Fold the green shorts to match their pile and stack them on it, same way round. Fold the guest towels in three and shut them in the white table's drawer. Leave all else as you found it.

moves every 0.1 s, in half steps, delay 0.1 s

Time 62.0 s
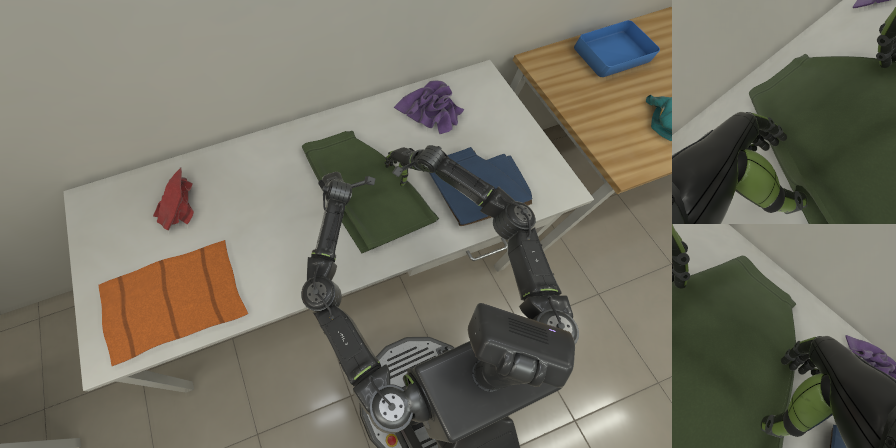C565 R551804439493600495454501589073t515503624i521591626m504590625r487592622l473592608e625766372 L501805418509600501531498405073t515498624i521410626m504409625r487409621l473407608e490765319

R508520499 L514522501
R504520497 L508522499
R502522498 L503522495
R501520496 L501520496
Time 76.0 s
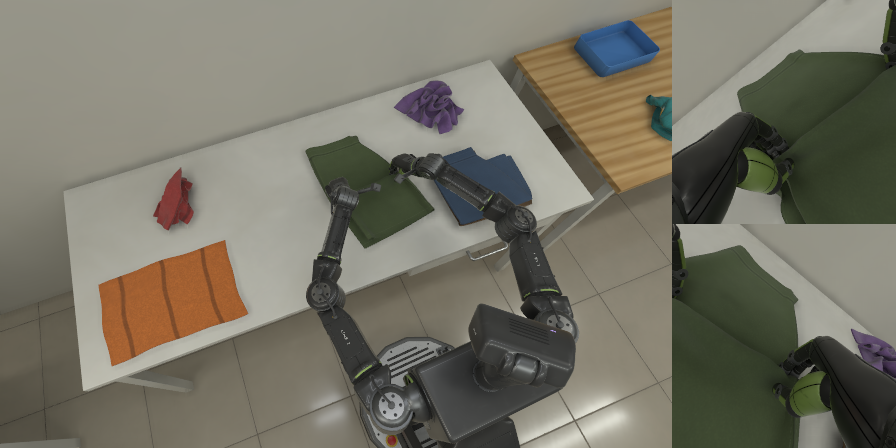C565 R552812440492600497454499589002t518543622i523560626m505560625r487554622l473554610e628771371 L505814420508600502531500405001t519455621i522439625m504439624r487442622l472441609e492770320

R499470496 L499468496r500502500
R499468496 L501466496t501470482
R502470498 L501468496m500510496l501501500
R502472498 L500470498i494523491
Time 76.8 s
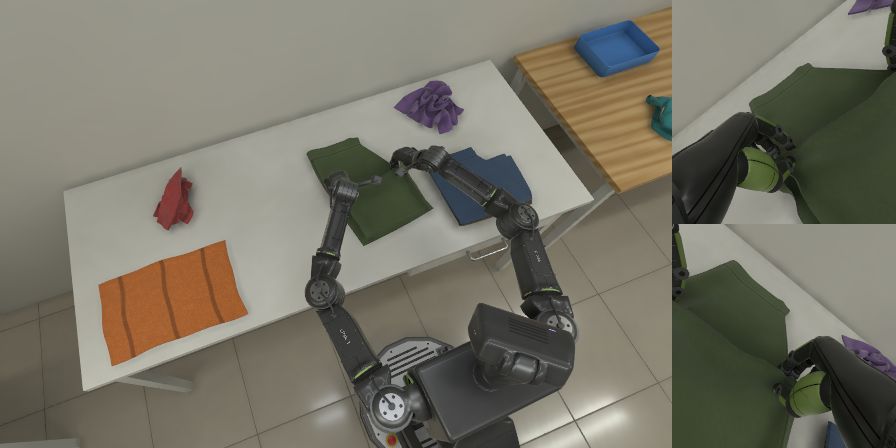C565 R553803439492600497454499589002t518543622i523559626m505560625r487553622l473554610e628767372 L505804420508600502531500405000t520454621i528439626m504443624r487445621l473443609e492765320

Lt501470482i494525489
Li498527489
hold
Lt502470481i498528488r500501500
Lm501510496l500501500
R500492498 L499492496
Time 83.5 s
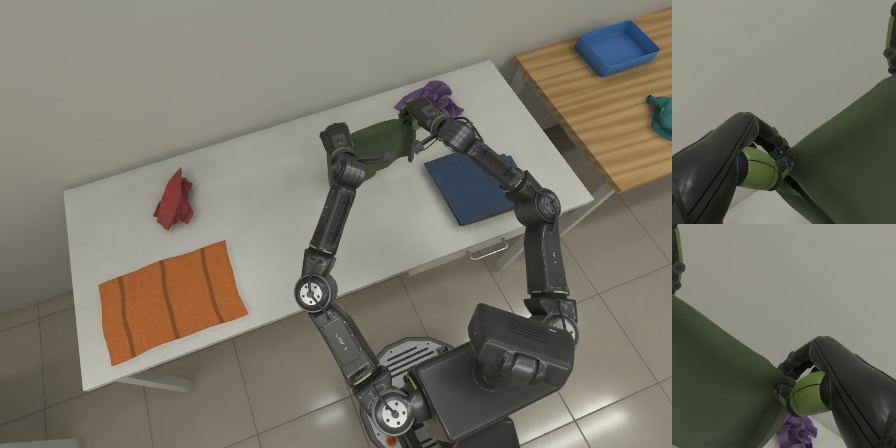C565 R552739442478588541461453579001t517543622i523559626m504560626r487552622l473553610e632744370 L503740424495588547523547415000t519452621i520437627m504444625r487448622l473447609e487742315

hold
hold
hold
hold
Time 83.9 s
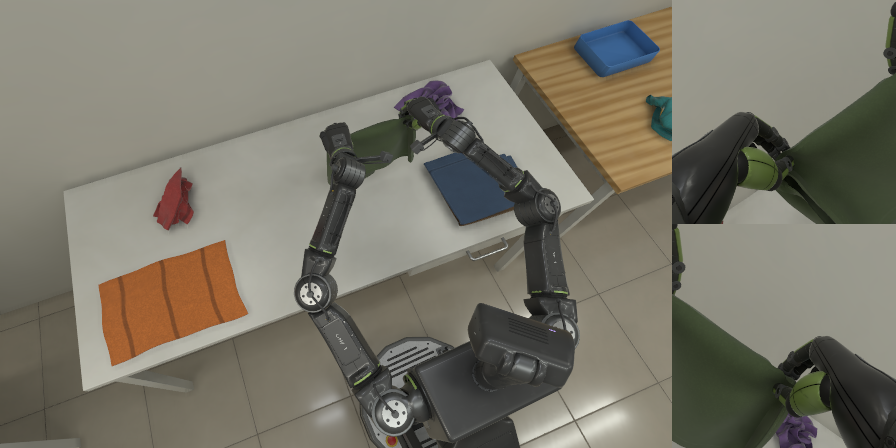C565 R552739442478588541461453579001t517543622i523559626m504560626r487552622l473553610e632744370 L503740425495588547523547415000t519452621i520437627m504444625r487448622l473447609e487742315

B500497500
B500490500
B499480500
B499470500
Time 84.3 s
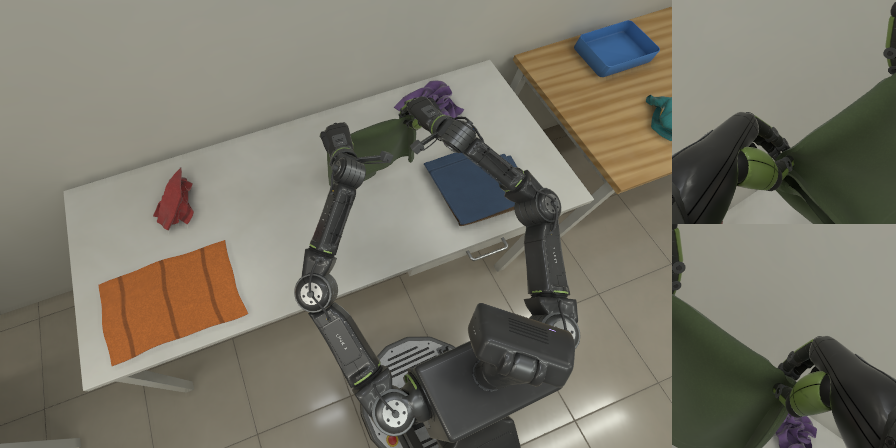C565 R552739443478588541461453579001t517543622i523559626m504560626r487552622l473553610e634744371 L503740425495588547523547415000t519452621i520437627m504444625r487448622l473447609e489742316

B498461500
B498454500
R504498497 B498447500
B498442500
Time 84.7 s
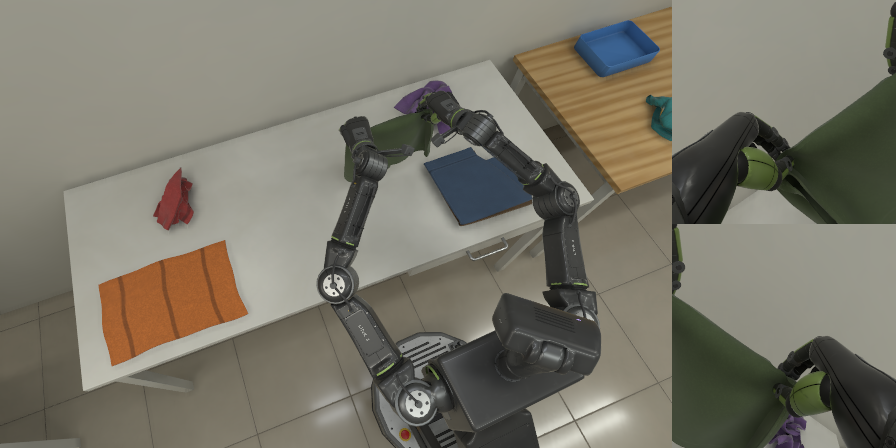C565 R568739448478588541461453579001t517543622i523559626m504560626r487552622l473553610e649744376 L519740430495588547523547415000t519452621i520437627m504444625r487448622l473447609e504742321

B497438500
B497436500
B498435500
B498436500
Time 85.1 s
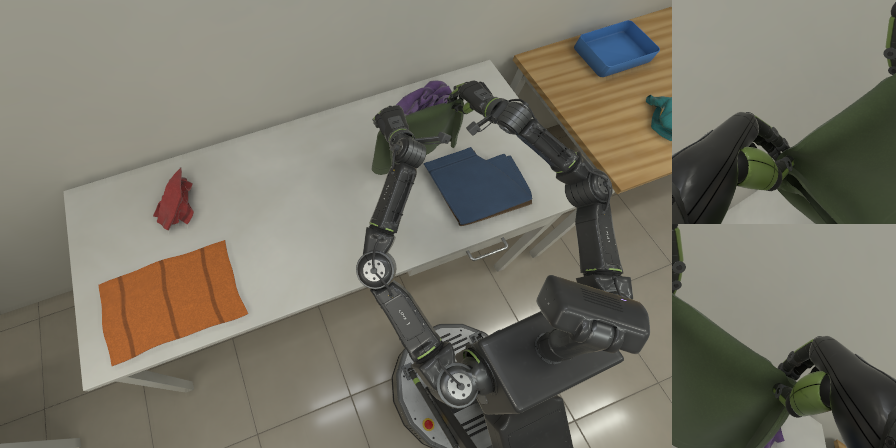C565 R592739457478588541461453579001t517543622i523559626m504560626r487552622l473553610e673744385 L543740439495588547523547415000t519452621i520437627m504444625r487448622l473447609e528742330

B497438500
B497441500
B498446500
B498453500
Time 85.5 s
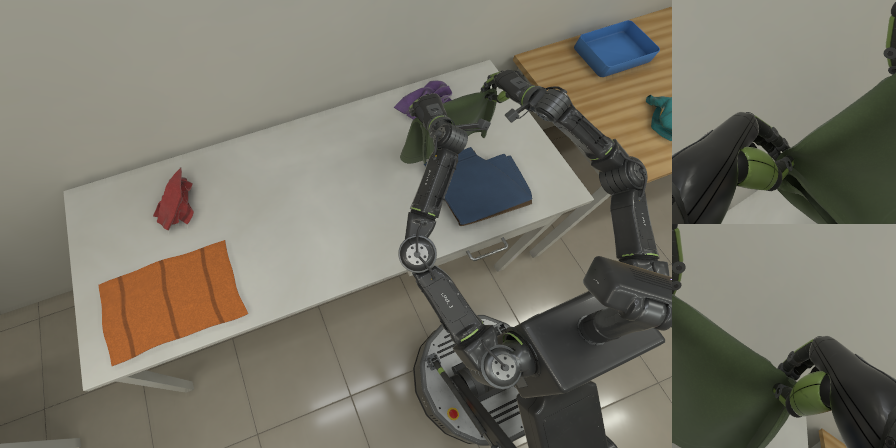C565 R618739467478588541461453579001t517543622i523559626m504560626r487552622l473553610e698744395 L569740449495588547523547415000t519452621i520437627m504444625r487448622l473447609e553742339

B498460500
B499468500
B500477500
L497496496 B500487500
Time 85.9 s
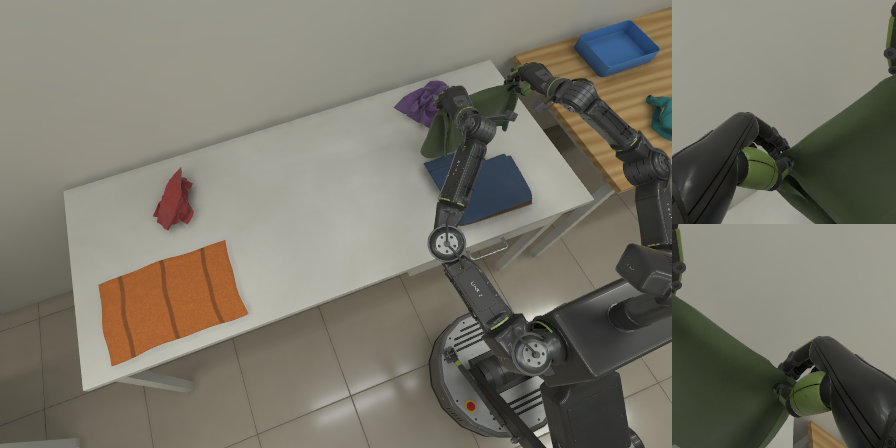C565 R634739473477588541461453579001t517543622i523559626m504560626r487552622l473553610e714744401 L585740455495588547523547415000t519452621i520437627m504444625r487448622l473447609e569742346

hold
hold
hold
hold
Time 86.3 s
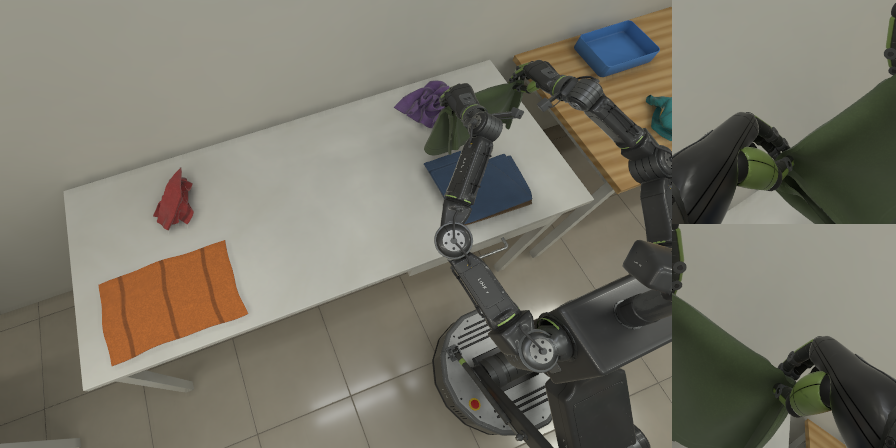C565 R637739474478588541461453579001t517543622i523559626m504560626r487552622l473553610e717744402 L588740456495588547523547415000t519452621i520437627m504444625r487448622l473447609e573742347

hold
hold
hold
hold
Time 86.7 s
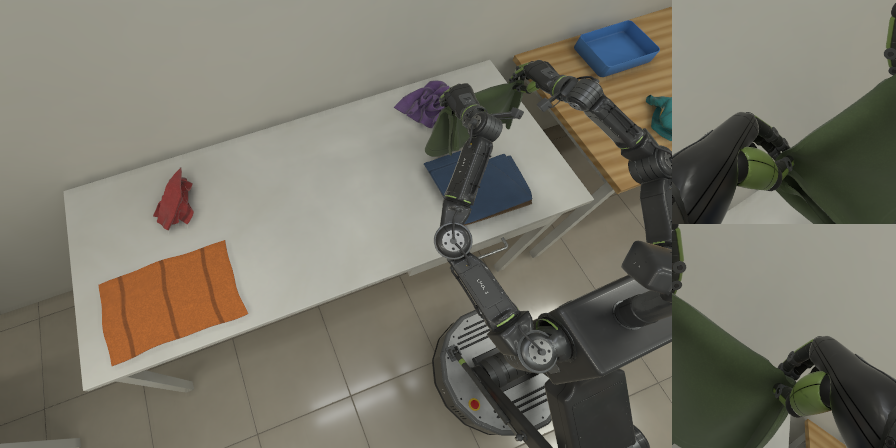C565 R637739474478588541461453579001t517543622i523559626m504560626r487552622l473553610e718744402 L588740456495588547523547415000t519452621i520437627m504444625r487448622l473447609e573742347

hold
hold
hold
hold
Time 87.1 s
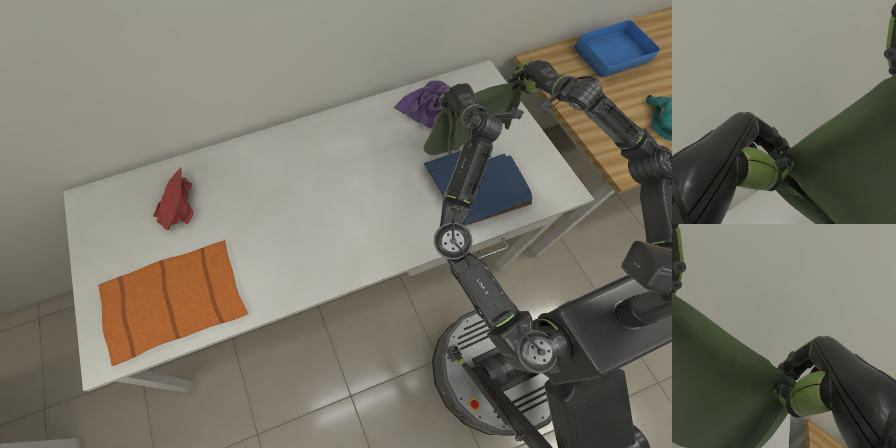C565 R637739474478588541461453579001t517543622i523559626m504560626r487552622l473553610e718744402 L588740456495588547523547415000t519452621i520437627m504444625r487448622l473447609e573742347

hold
hold
hold
hold
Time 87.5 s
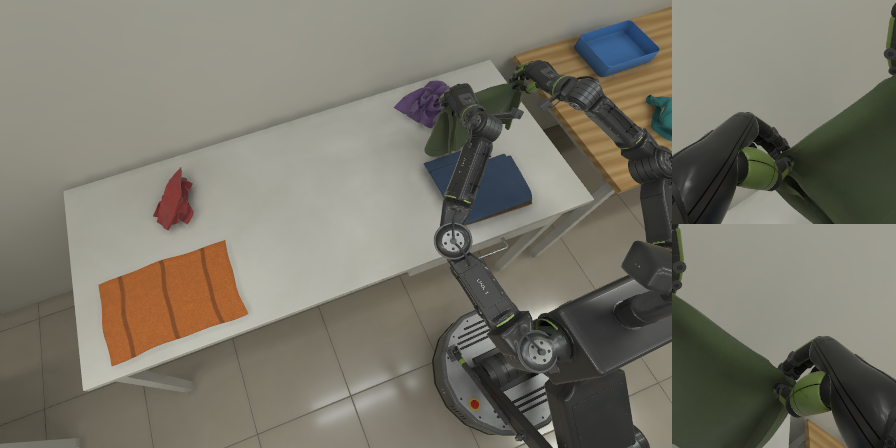C565 R637739474478588541461453579001t517543622i523559626m504560626r487552622l473553610e718744402 L588740456495588547523547415000t519452621i520437627m504444625r487448622l473447609e573742347

hold
hold
hold
hold
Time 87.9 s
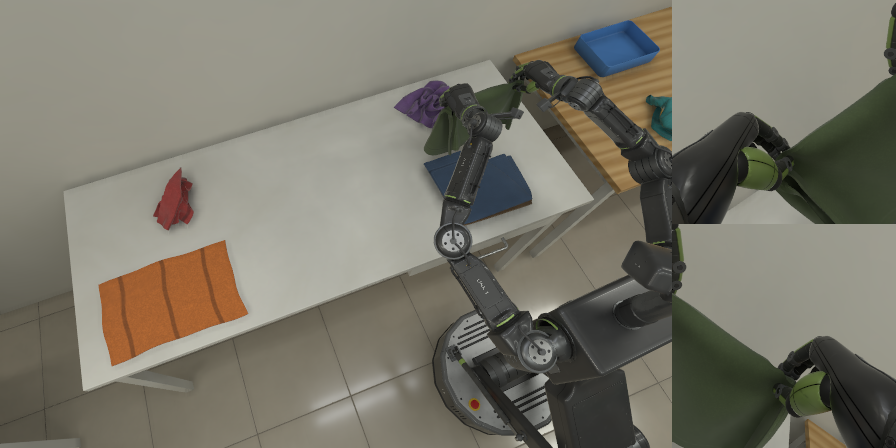C565 R637739474478588541461453579001t517543622i523559626m504560626r487552622l473553610e718744402 L588740456495588547523547415000t519452621i520437627m504444625r487448622l473447609e573742347

hold
hold
hold
hold
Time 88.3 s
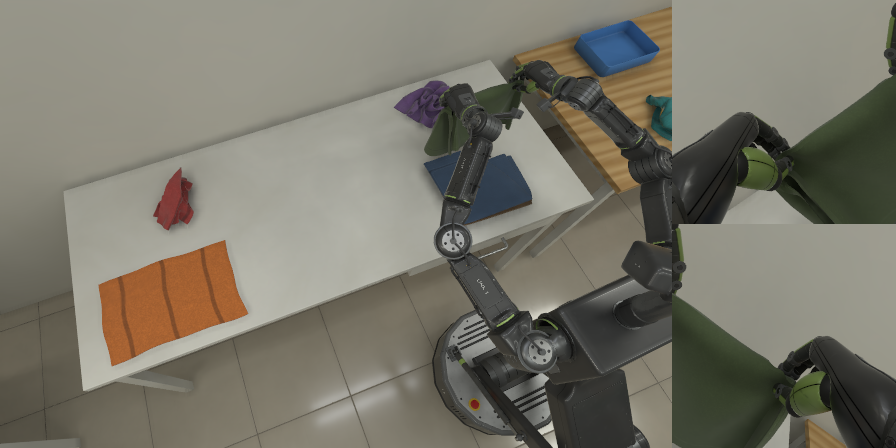C565 R637739474478588541461453579001t517543622i523559626m504560626r487552622l473553610e718744402 L588740456495588547523547415000t519452621i520437627m504444625r487448622l473447609e573742347

hold
hold
R500498498502500502500 L500498498502500502500
R498500498507500503500 L496500499507500503500
R494504499509500502500 L493504497509500502500
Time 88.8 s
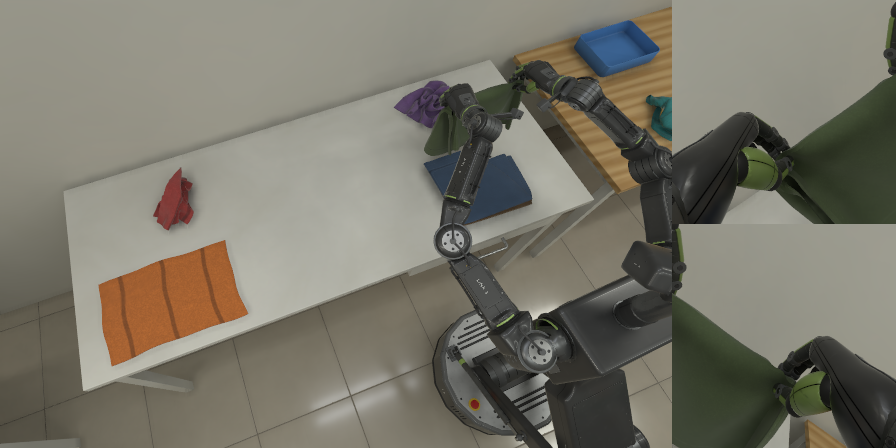C565 R637739474477588542461452579001t517543622i523559626m504560626r487552622l473553610e718744402 L588740457494588548522548415000t519452621i520437627m504444625r487448622l473447609e573742347

R492506499511500504500 L491506498511500504500
R494510499513500506500m501485493 L491510498513500506500
R495514497515500505500 L491514496515500505500t502470481
R495518497515500505500r500499500 L495516495515500505500
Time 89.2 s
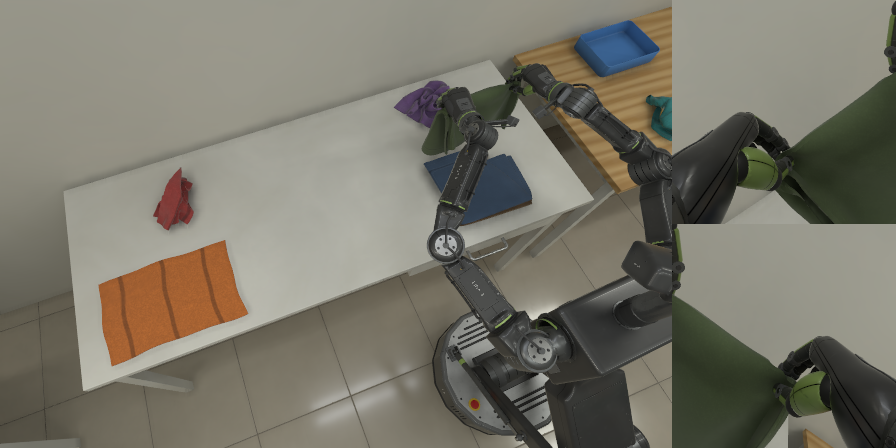C565 R635741475475583550463444574001t518544622i523559626m505560626r487552622l473553610e720747403 L586742457491583555521556420000t519452621i520437627m504444625r487448622l473447609e569745345

R497518494513500506500t503534480 L497518494515500505500
R499520494513500506500 L499520494515500503500i499530487
R501524494513500506500 L501524494513500504500
R502530489511498504500 L502530491511500504500
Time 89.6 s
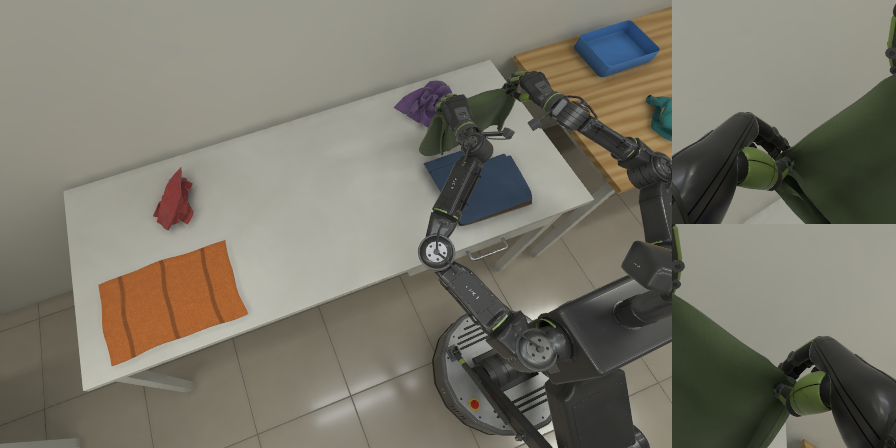C565 R635745475471576558465435568001t518544622i523560626m505560627r487551622l473553610e723753403 L585746457488576564519565426000t519452621i522437627m504444625r487448622l473447609e564752343

R504534489511498504500i496473488l500499500 L504534489513502504500m500510495
R504536487511500504500e520532500 L506536487513502504500e483536487
R505536485511500504500r500499500e518530497 L505534485511500504500t501470481e486530488
R505530483509500502500t504534479e516526497 L505530485509500502500
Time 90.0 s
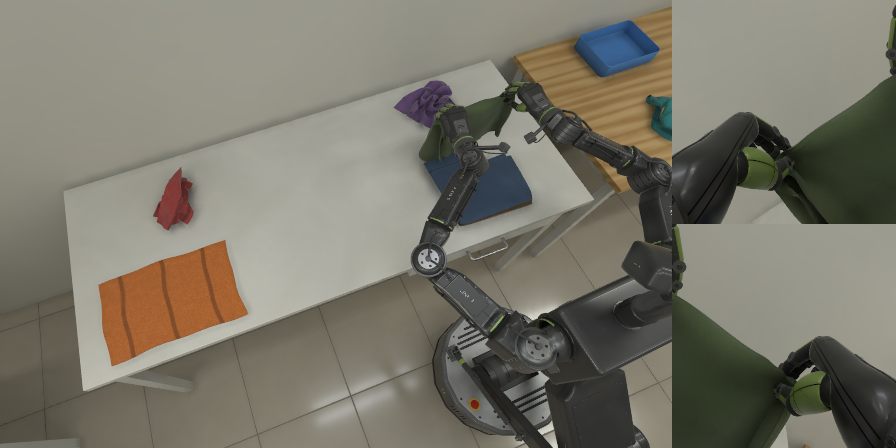C565 R635753474469570564467429562001t517544622i523560627m505560627r487551622l473552610e727760403 L586754455487570570516571432000t520452621i522437627m503445624r487448622l473447609e561759340

R507530482504500501500 L505530483505500503500
R507526480504500501500 L507526480502500502500
R508526478 L508526478502500502500
R509524474502500502500 L507524474504500501500
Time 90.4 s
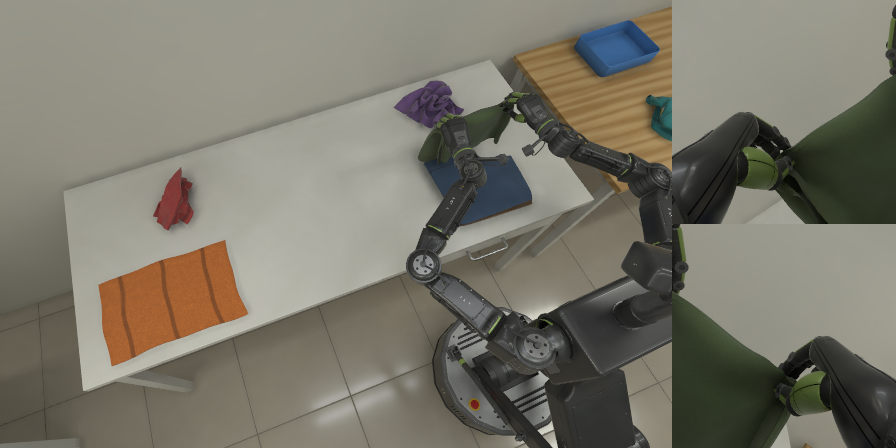C565 R636760470468567567468426559001t517544622i522560627m505560627r487550622l473552609e731766402 L587760452485567573515574435000t520452621i522437627m503445624r487448622l473447609e558765338

R509522472502500502500 L509524472
R509520472502500502500 L509520472502500502500t501470481
R511518473502500502500 L509518474502500502500
R508514478502500500500 L508514478
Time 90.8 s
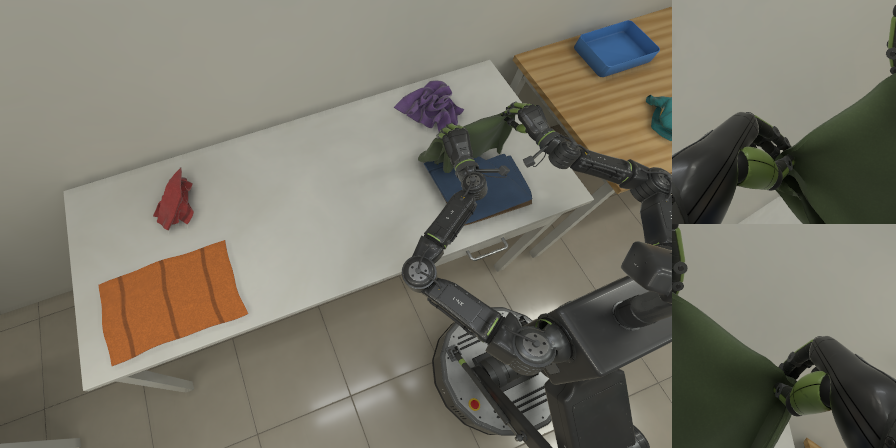C565 R638765465467565568469424558001t517544622i522560627m505560627r487550622l473552609e735770401 L589765446484565574514576436000t520452621i523437627m503445624r487448622l473447609e556770335

R505508483502500500500 L505508483502500500500
L502502489
hold
R502498498
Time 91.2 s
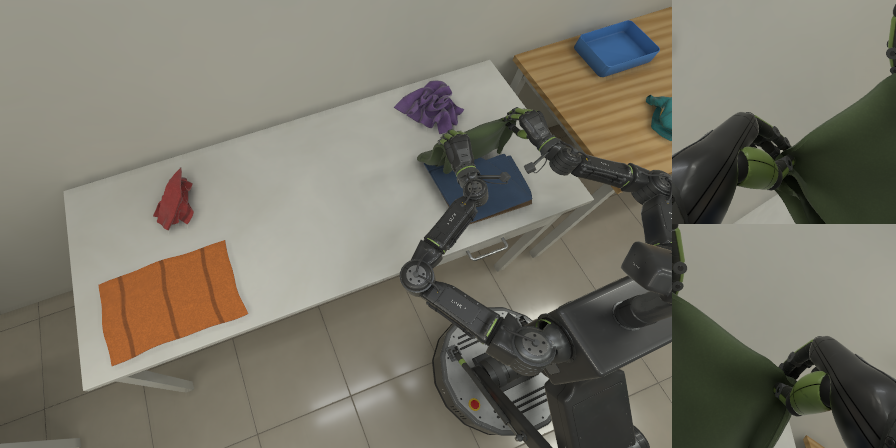C565 R639767462467564569469424557001t517544622i523560627m505560627r487550622l473552609e737772400 L590767444485565575514576437000t520452621i523437627m503445624r487448622l473447609e555773333

hold
hold
hold
hold
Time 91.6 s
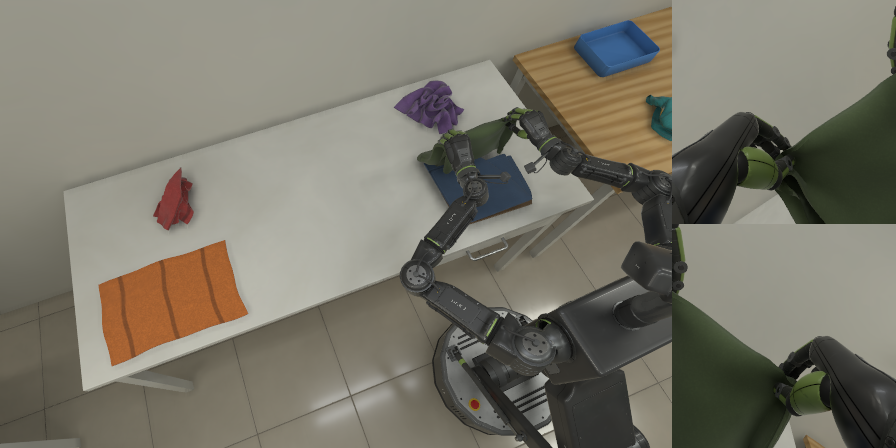C565 R639767462467565569469424557001t517544622i523560627m505560627r487550622l473552609e737772400 L590767444485565575514576437000t520452621i523437627m503445624r487448622l473447609e555773333

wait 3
R502500491 L502500491
R505504485 L505504485
R508508478e511502496 L508508478502500502500e494504491
R509510472502500500500e517502495 L509512472
R512514467 L510516468
